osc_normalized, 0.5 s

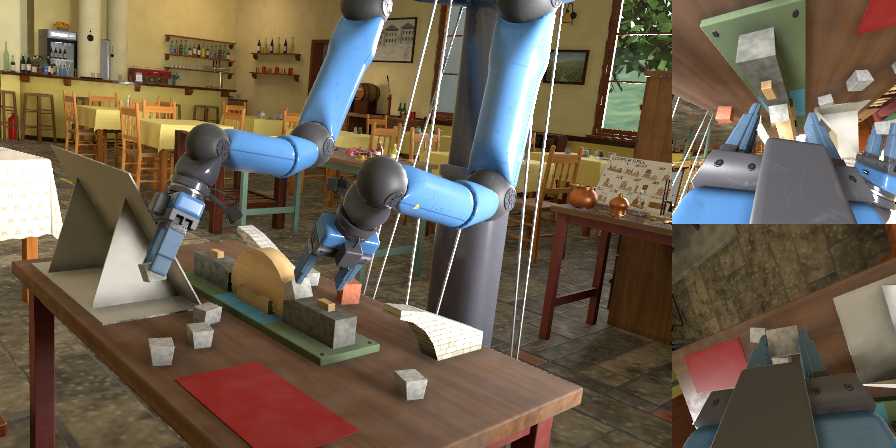R 662 -24 924, 46 14 -88, -15 -96 -23, 39. L 442 135 923, -3 -58 -81, 93 -31 19, 64. Base. Camera 1118 947 1227, -64 -74 -20, -77 64 8

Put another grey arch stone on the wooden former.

[-0.272, -0.047, 0.172, 0.276, 0.282, -0.400, 0.40, 0.153, 0.296, -0.106, 0.294, -0.162, -0.475, -0.37, 0.000, 0.000, 0.000]
